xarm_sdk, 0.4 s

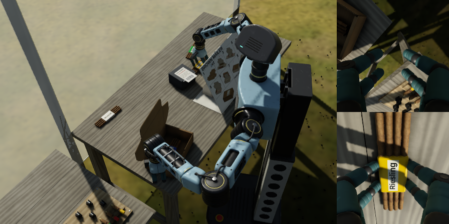R 380 -605 15, 0 0 -100, 93 -36 0, 39, tips 19 -27 130, 19 28 131, -19 28 131, -19 -27 131. L 404 328 190, 0 0 -100, -35 94 0, 30, tips 19 23 131, 19 -23 131, -19 -23 131, -19 23 131. Base. Camera 120 1089 1495, 18 -64 -75, -97 -22 -6
right.set_servo_cartesian([380.2, -604.6, 15.1, 179.9, 0.2, 68.7])
right.set_gripper_position(294)
right.move_thumb(18.6, -26.9, 130.5)
right.move_index(18.6, 28.0, 131.0)
right.move_middle(-18.6, 27.7, 130.8)
right.move_ring(-18.6, -27.3, 130.5)
left.set_servo_cartesian([404.0, 327.5, 190.2, -179.9, 0.0, -159.6])
left.set_gripper_position(230)
left.move_thumb(18.6, 23.3, 130.7)
left.move_index(18.6, -23.2, 131.3)
left.move_middle(-18.6, -23.1, 131.3)
left.move_ring(-18.6, 23.2, 131.2)
base.move(0.0, 0.0, 0.0)

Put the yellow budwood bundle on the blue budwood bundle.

right.set_servo_cartesian([380.5, -604.6, 41.1, 179.9, 0.2, 68.7])
right.set_gripper_position(180)
right.move_thumb(18.6, -14.9, 127.7)
right.move_index(18.6, 9.5, 126.2)
right.move_middle(-18.6, 9.7, 126.2)
right.move_ring(-18.6, -9.9, 126.0)
left.set_servo_cartesian([404.0, 327.7, 190.1, -179.8, 0.1, -159.6])
left.move_thumb(18.6, 23.8, 131.2)
left.move_index(18.6, -22.7, 132.0)
left.move_middle(-18.6, -23.7, 130.9)
left.move_ring(-18.6, 22.7, 130.4)
